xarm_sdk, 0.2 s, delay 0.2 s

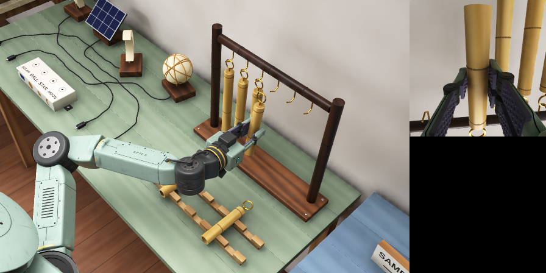R 828 -136 224, 98 -12 -13, 12 99 2, 26. Camera 35 -533 1141, 56 39 -73, 58 -82 0
arm.set_servo_cartesian([828.4, -136.0, 224.1, 172.8, 82.3, 165.7])
arm.set_gripper_position(184)

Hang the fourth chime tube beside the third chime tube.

arm.set_servo_cartesian([852.1, -140.9, 223.1, 169.0, 87.5, 162.0])
arm.set_gripper_position(143)
